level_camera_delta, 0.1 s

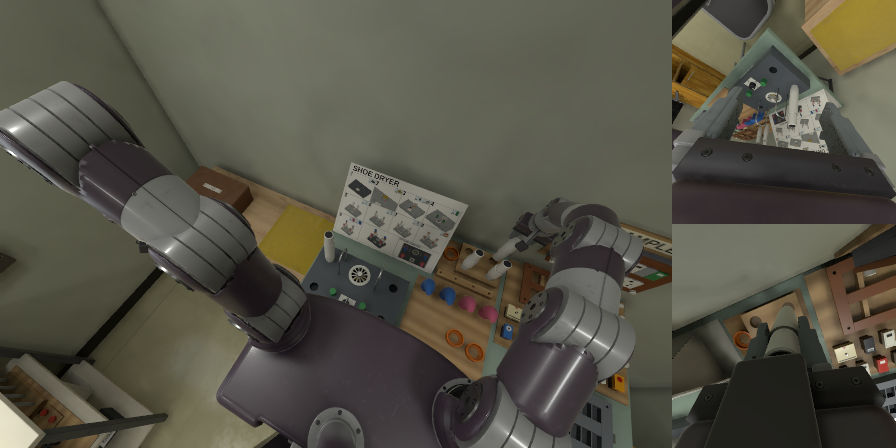R 597 760 416, 17 96 21, 77 0 -63, 35. L -297 616 308, 44 90 6, -14 1 99, 94. Base. Camera 969, 0 85 53, 100 0 0

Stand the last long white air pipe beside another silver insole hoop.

R481451495499497501490 L500500500500500500500
